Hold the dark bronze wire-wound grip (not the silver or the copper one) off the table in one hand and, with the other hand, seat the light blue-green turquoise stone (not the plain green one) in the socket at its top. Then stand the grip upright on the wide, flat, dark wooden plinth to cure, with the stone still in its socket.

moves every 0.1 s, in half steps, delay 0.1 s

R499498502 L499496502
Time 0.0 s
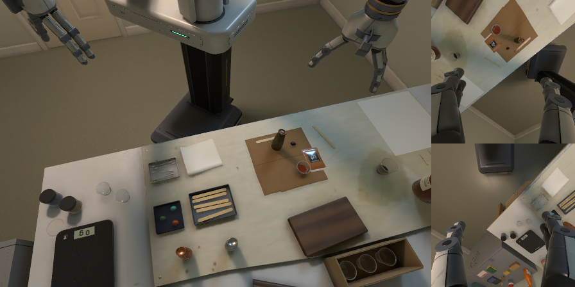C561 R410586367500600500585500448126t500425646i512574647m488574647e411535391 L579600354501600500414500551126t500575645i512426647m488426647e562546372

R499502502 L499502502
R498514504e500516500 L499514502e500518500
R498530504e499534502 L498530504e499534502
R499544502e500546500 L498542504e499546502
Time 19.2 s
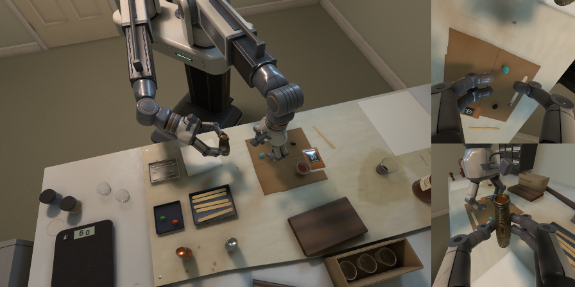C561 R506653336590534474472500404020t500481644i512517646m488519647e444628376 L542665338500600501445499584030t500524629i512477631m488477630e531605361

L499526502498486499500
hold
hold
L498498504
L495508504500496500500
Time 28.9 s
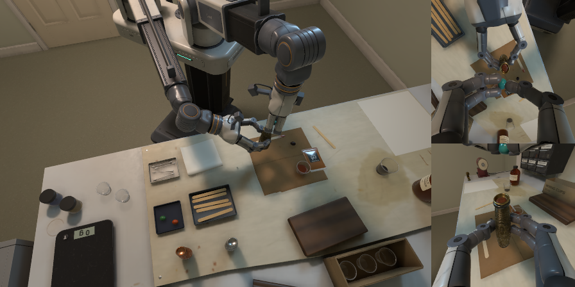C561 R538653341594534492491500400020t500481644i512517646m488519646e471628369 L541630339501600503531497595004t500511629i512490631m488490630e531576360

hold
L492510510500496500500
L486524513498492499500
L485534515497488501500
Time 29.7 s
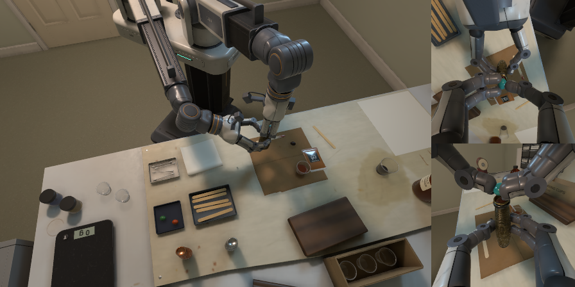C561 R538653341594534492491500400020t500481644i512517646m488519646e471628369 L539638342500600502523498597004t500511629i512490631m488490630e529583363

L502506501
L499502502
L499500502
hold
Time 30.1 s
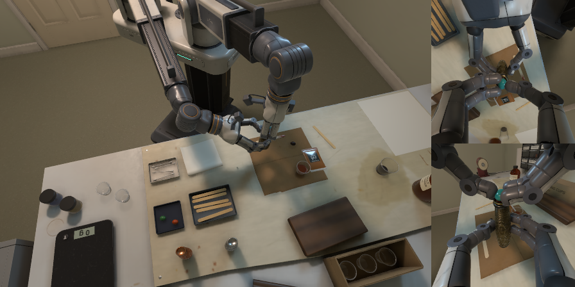C561 R538653341594534492491500400020t500481644i512517646m488519646e471628369 L539640342500600502523498597004t500511629i512490631m488490630e529585363

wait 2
Lt500498499i500503498m500502499
Lt500500501i500501500m500501500
Lt500502500i500498500m500498500
Lt500503500i500497500m500497500
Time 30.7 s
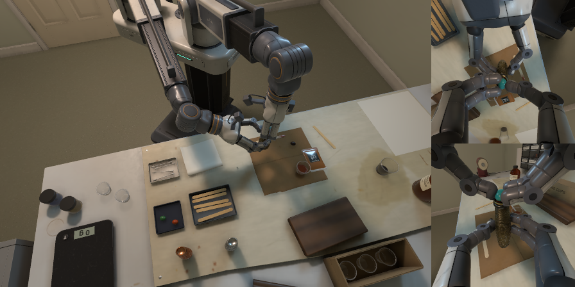C561 R538653341594534492491500400020t500481644i512517646m488519646e471628369 L539640342500600502523498597005t500511630i512489631m488490631e529585363

Lt500504500i500496500m500495500
Lt500507501i500493500m500493500
Lt500507501i500493500m500493500
Lt500504500i500494500m500493501
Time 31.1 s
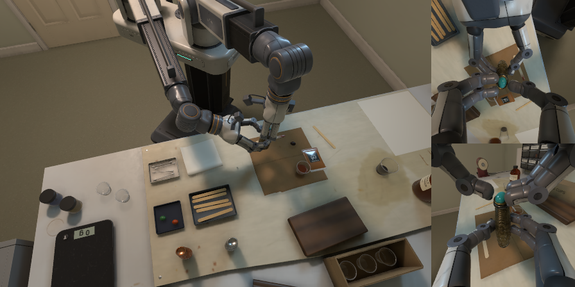C561 R538653341594534492491500400020t500481644i512517646m488519646e471628369 L539640342500600502523498597016t500517630i512484631m488485630e529585363

Li500498500m500497501
Li500501500m500500501
L499494502m500502500
L498492504t500499500
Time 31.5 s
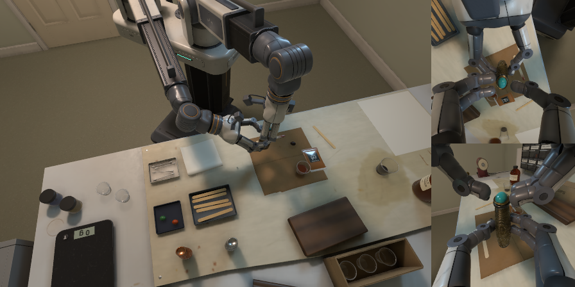C561 R538653341594534492491500400020t500481644i512517646m488519646e471628369 L539640342500600502523498597022t500520630i512481631m488481631e529585363

L499488502
L498484499
L496486491
L492492477
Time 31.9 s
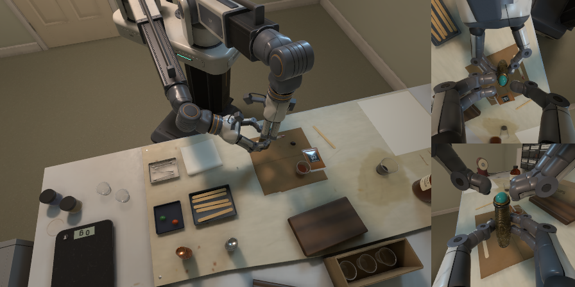C561 R538653341594534492491500400020t500481644i512517646m488519646e471628369 L539638341500600502523498597020t500519630i512482631m488482631e529583362

L493496476
L494500485
L497504496
Rt500521491i500482493 L497504501
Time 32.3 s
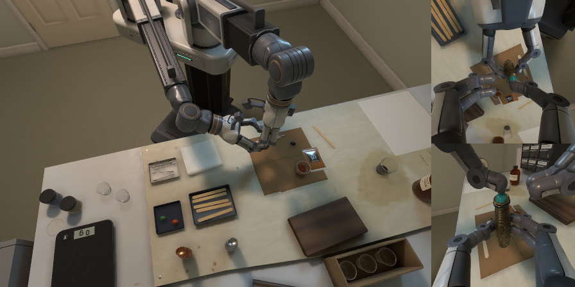C561 R538653341594534492491500400020t500481644i512517646m488519646e471628369 L538639337500600502523498597020t500519629i512482631m488482631e529583358

L499502502
Lt500501500
L499496502
L499488502t500501501
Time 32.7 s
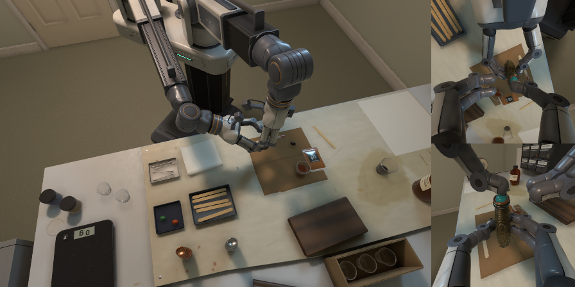C561 R538653341594534492491500400020t500481644i512517646m488519646e471628369 L538639337500600502523498597020t500519629i512482631m488482631e529584358

L501480503
L504474502
L506462501
L509444500
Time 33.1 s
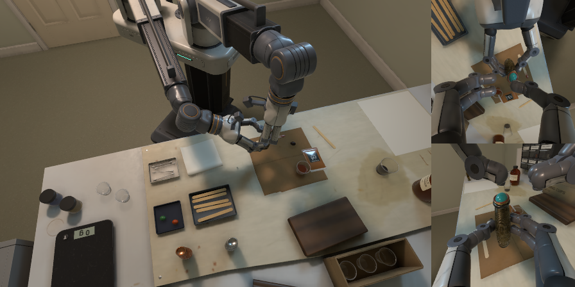C561 R538653341594534492491500400020t500481644i512517646m488519646e471628369 L539635337500600502523498597020t500519630i512482631m488482631e529581358

L509446500
L504470502
L501490503
hold
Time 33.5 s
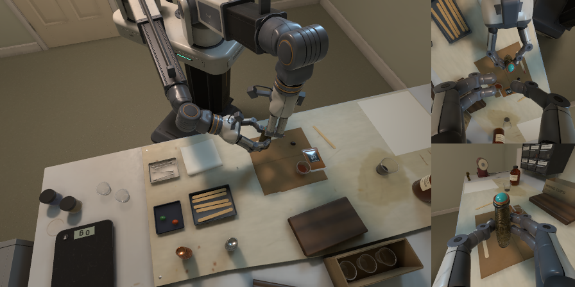C561 R538653341594534492491500400020t500481644i512517646m488519646e471628369 L540627336500600502523498597020t500519630i512482631m488482631e531574357

hold
Lt500502502i500498502m500498502
Lt500513511i500486511m500486511
Lt500531517i500466517m500466517
Lt500545513i500457513m500457513
Lt500537505i500463505m500463505
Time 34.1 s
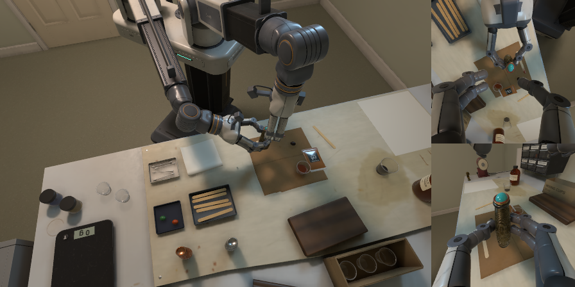C561 R538653341594534492491500400020t500481644i512517646m488519646e471628369 L540627336500600502523498597065t500541645i512459646m488459646e531574357

Lt500522500
Lt500512498i500487498m500487498
hold
hold
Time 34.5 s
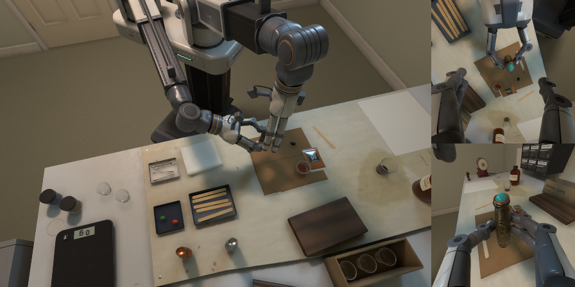C561 R538653341594534492491500400020t500481644i512517646m488519646e471628369 L540627336500600502523498597126t500573646i512428647m488428647e531574357

R499508502 L501498503501492503500t500490500i500509500m500508500
R499520502 L504502505500484509500t500488500i500512500m500512500
R499534502499500502500 L513510509502480517500t500489499i500511499m500511499
R498540504 L520516513503478524500t500493499i500510499m500509499
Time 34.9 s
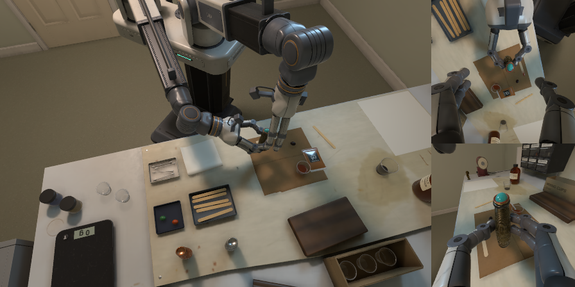C561 R538656341594534492491500400020t500481644i512517646m488519646e471630369 L541628337495600502516499599110t500564646i512437647m488436647e532574357

R498538504 L525522516502478529500t500494500i500511500m500511500
R499530502501500503500 L526528519501480530500t500495500i500513500m500512500
R499522502 L528532520499480531500t500494500i500513500m500512500
R499514502 L528532520499480531500t500493500i500512500m500511500
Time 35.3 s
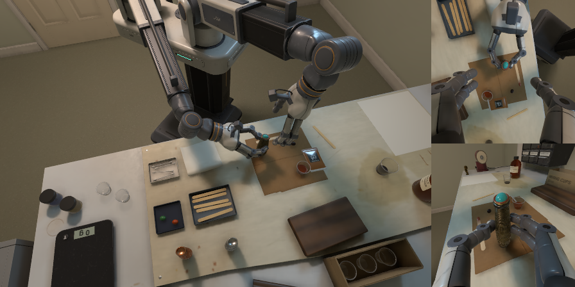C561 R538664341593536492491500400020t500481644i512517646m488519646e471637369 L546634340474597501501499600089t500556646i512450647m488450647e546580359

R499508502 L525534521498482533500t500492500i500505500m500505500
R499506502 L523536520497484535500t500492500i500505500m500505500
R499504502 L523536517495484534500t500491500m500505500
R499504502 L521536516495484534500t500500499i500501500m500501500
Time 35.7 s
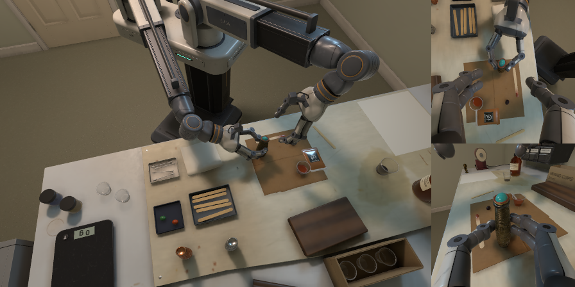C561 R538667341593536492491500400020t500481644i512517646m488519646e471639369 L550642344452587494488500599072t500547646i512459646m488458647e562590365

L516536516493484533500t500496500i500506500m500506500
L513536514493486533500t500498500i500501500m500502500
L510536510492486532500t500495500m500501500
L509536509491486534500t500494499i500503499m500504499
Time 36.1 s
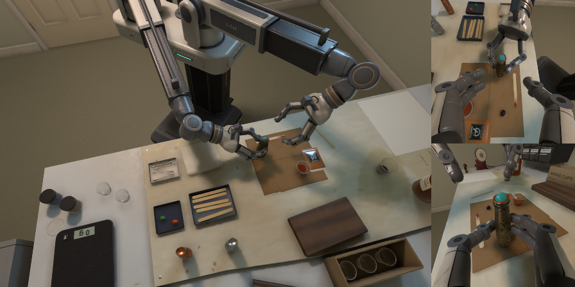C561 R538667341593536492491500400020t500481644i512517646m488519646e471640369 L553649346435575485478500597064t500544646i512463647m488462647e575604372

L504536509491486534500t500487498i500509499m500510499
L502534505489486533500t500499500i500499500m500499500
L496534503489486533500
L493532501489486533500t500506501i500494501
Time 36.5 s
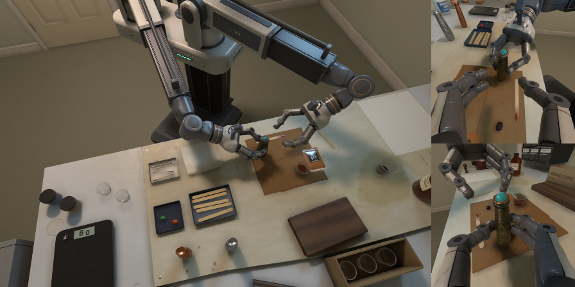C561 R538667341593536492491500400020t500481644i512517646m488519646e471640369 L554657347420553471466500594054t500536645i512465646m488465646e583620379

L491526500489490528500
L491520500491492520500
L493510501494496511500
L496502503498498504500
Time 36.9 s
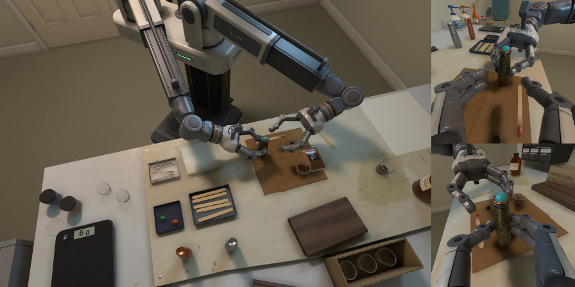C561 R538667341593536492491500400020t500481644i512517646m488519646e471640369 L552662346415536463460500592062t500540646i512461647m488462647e585635384

hold
hold
Rt500516494i500487495m500484494 Lt500496500i500504500m500504500
Rt500506498i500495498m500494498 Lt500495500i500505500m500505500
Rt500499500i500501500m500501500 Lt500495500i500505500m500505500
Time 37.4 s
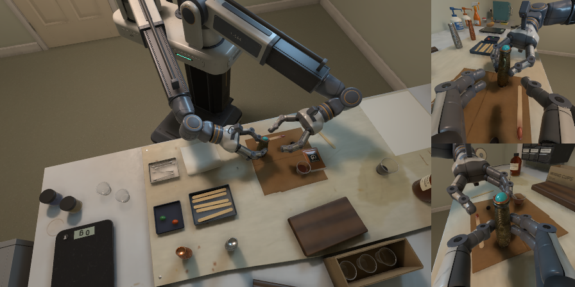C561 R538667341593536492491500400020t500481645i512517646m488519646e471640369 L552663347414534462459500591061t500539646i512462647m488462647e585636384

Rt500498500i500502500m500502500 Lm500502500
Rt500497500i500503500m500503500 Lt500490498i500508499m500507499
R499498502t500497500i500504500m500504500 Lt500497500i500503500m500503500
Rt500488500i500513500m500512500 Lt500501500i500499500m500500501
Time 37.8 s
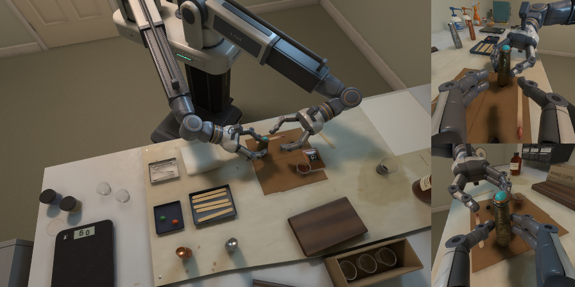C561 R538667341593536492491500400025t500478645i512520646m488521647e471640369 L552663346414534462459500591048t500533645i512468647m488467646e585636384

Rt500485500i500516500m500515500 Li500498500m500498500
hold
Rt500494500i500507500
hold
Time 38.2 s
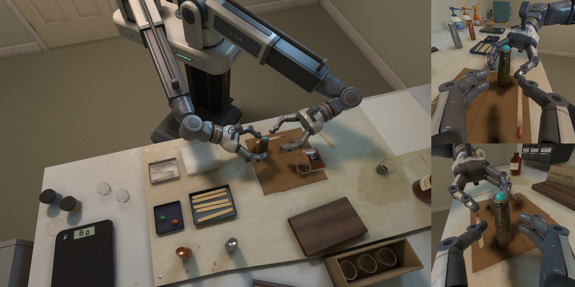C561 R538667341593536492491500400055t500463645i512535646m488535647e471640369 L552663346414534462459500591048t500533645i512468647m488468646e585636384

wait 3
R496496503
R492494502
R485492503
R470486504
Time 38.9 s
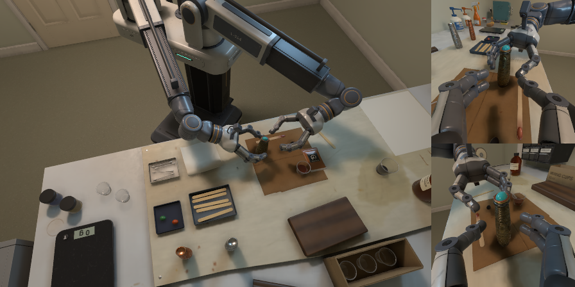C561 R538667341593536492491500400057t500462645i512536646m488537646e471639369 L552663346414534462459500591049t500534645i512468646m488468646e585636384

R453480506 L496498500
R442472507 L486500497
R438464509 L474504493
R436454508 L465508490
